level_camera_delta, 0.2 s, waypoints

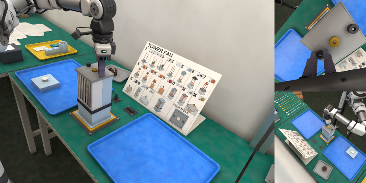R -87 356 632, 1 100 1, -26 0 97, 15. Base. Camera 607, 7 56 83, 99 -13 0

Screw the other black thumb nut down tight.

R500500500500501500510 B500500500
